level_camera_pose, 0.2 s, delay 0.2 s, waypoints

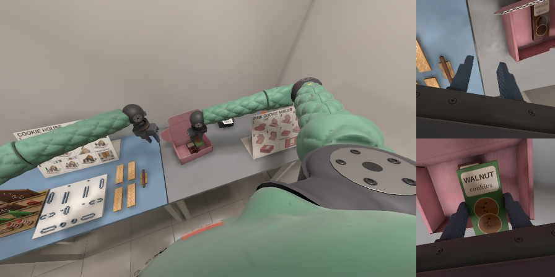R -73 698 575, -10 98 18, 86 0 50, 55. L -303 613 487, 12 99 7, 99 -12 -4, 38. Base. Head -29 50. Camera 828, 0 77 63, 100 0 0
R482675394490598518586500550055 L424653372512599507599488496038 B500500500 E500500

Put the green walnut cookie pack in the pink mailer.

R473695394490598518587500550052
